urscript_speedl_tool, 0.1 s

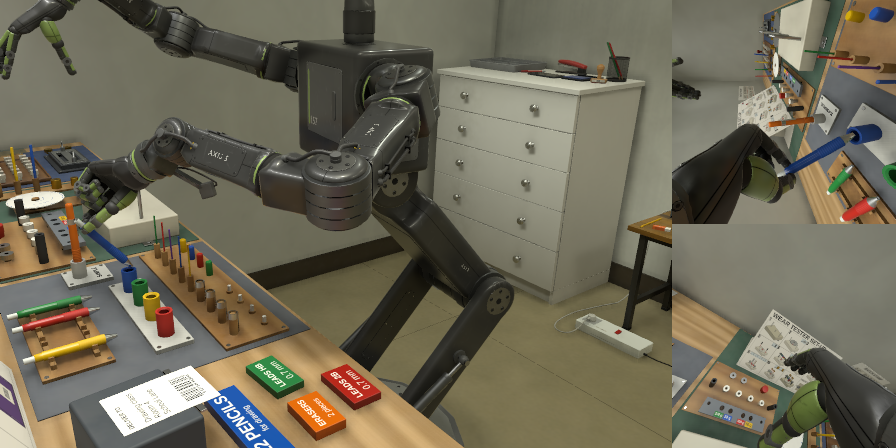R -580 150 1231, 0 100 0, -90 0 -44, 96, tips 15 -12 123, 21 106 124, 4 106 125, -13 107 122, -28 104 102. L -415 366 960, -62 67 -41, 56 1 -83, 1, tips 15 -34 124, 16 -56 126, 6 -44 69, -10 -41 61, -22 -40 56. Base. Camera 505, 0 36 93, 100 0 0

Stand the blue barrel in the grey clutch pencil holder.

speedl(in_tool([0.000, 0.000, 0.000, 0.00, 0.00, 0.00]), a=5) # right
rq_move(0) # right
set_thumb([0.000, 0.000, 0.000]) # right
set_index([0.000, 0.000, 0.000]) # right
set_middle([0.000, 0.000, 0.000]) # right
set_ring([0.000, 0.000, 0.000]) # right
set_little([0.000, 0.000, 0.000]) # right
speedl(in_tool([0.047, -0.001, -0.045, 0.00, 0.00, 0.00]), a=5) # left
rq_move(255) # left
set_thumb([0.000, 0.000, 0.000]) # left
set_index([0.000, 0.000, 0.000]) # left
set_middle([0.000, 0.000, 0.000]) # left
set_ring([0.000, 0.000, 0.000]) # left
set_little([0.000, 0.000, 0.000]) # left
set_base([0.000, 0.000, 0.00])
